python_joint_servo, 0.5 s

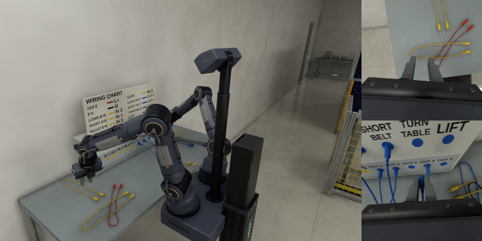R joints 10 36 -16 87 -139 -13 118, 649 -392 174, 70 -1 -71, -1 -100 0, 11. L joints 11 1 -18 107 -3 46 -44, 408 407 253, 37 -7 -93, -21 -98 0, 26. Torso joints 531. Base. Camera -422 872 890, 53 -76 -37, -81 -58 2
right.servo_j([0.168, 0.623, -0.275, 1.515, -2.428, -0.219, 2.053])
right.gripper.move(0.011)
left.servo_j([0.200, 0.015, -0.312, 1.861, -0.044, 0.808, -0.765])
left.gripper.move(0.026)
torso.move(0.531)
base.move(0.000, 0.000, 0.000)

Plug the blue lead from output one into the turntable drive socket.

right.servo_j([0.138, 0.660, -0.315, 1.446, -2.429, -0.258, 2.078])
right.gripper.move(0.000)
